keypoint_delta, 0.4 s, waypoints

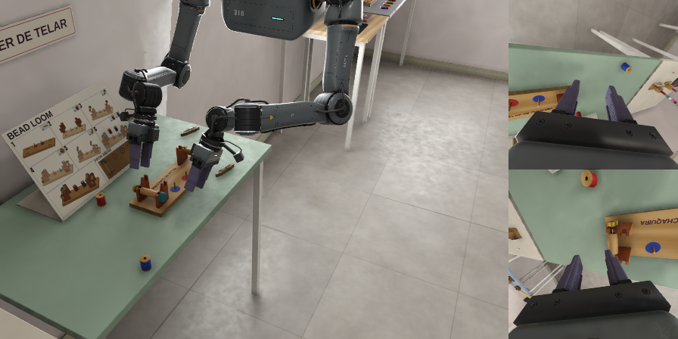R -335 786 1163, -14 90 -41, 37 43 82, 43. L -161 798 1077, -38 88 -29, -35 -43 -83, 49. Base. Camera 952, 1 57 82, 100 -1 0

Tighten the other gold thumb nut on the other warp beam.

R476555551482488493481497489 L406531545496521546504498551 B500500500
